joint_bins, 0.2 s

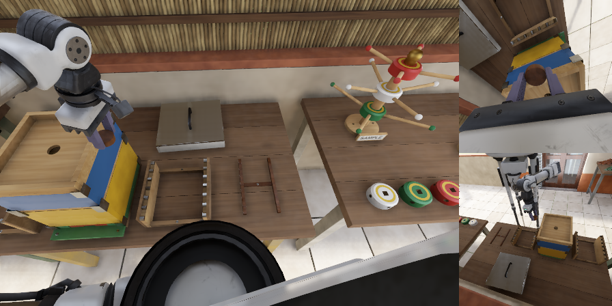R joints -87 110 76 121 77 94 77, 615 185 343, 8 18 -98, -92 39 0, 40. Torso joints 668. Base. Head -15 54. Camera 240 -19 710, 56 -15 -81, -26 -97 0

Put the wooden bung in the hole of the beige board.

122 126 131 110 139 128 153 2 128 128 128 128 128 128
